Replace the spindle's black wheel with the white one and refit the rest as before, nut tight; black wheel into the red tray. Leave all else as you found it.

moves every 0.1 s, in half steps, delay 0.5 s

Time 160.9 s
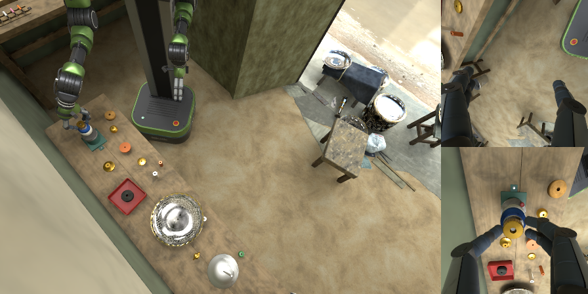C566 R361761393500600502553499585033t500473645i512524646m488523646e365705494 L470766449498590457504543590126t500575645i512426647m488426647e474705544

R500498503498642501500t500519493i500488496m500489496
R500498503500644503500t500531486i500480492m500480492
R500498503500644503500
R500498503501646502500i500480492
R501498504501646502500
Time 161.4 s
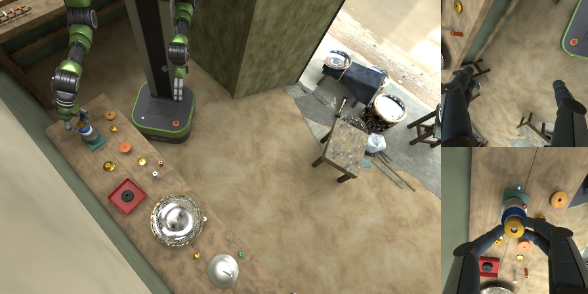C566 R361761393500600500542499591026t500476645i512519645m488519645e365705494 L470766449498590457504543590126t500575645i512426647m488426647e474705544

R501496504503644503500t500527488
R501496504503618503500t500515495i500490497m500490497
R501496504504574502500t500501500i500499500m500499500
R501496504503510500500t500499500i500501500m500501500
R501498504501444502500t500498500i500503500m500503500
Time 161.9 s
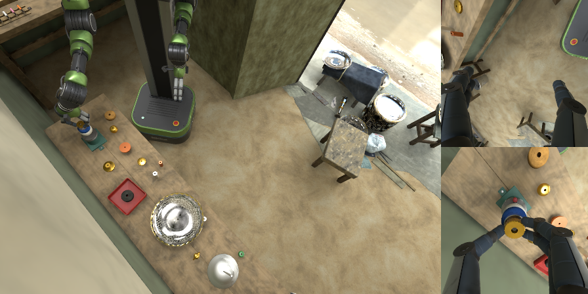C566 R361762393501600499600499506024t500478644i512519645m488518645e368698480 L470766449498590457504543590126t500575645i512426647m488426647e474705544

R501498504500394500500t500498500i500503500m500503500
R501498504500368500500
R498498504498360501500i500502500
R497498503498358501500t500499499
R497498503498358501500
